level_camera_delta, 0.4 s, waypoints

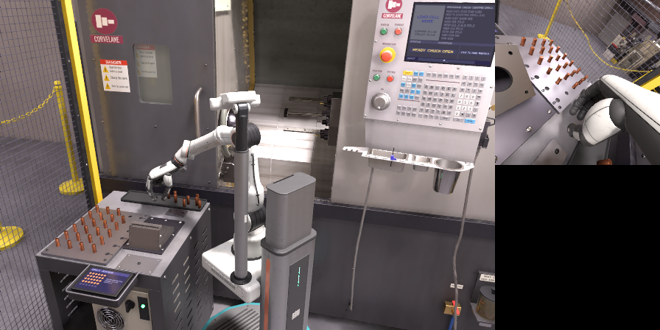R -433 916 1696, -10 99 0, -99 -10 -7, 18, tips 21 47 176, 33 86 178, 8 86 178, -14 58 93, -31 57 82. Base. Camera 1863, 0 40 92, 100 -1 0

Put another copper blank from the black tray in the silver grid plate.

R615506576500504499499t500500500i500500500m500500500r500500500l500499502
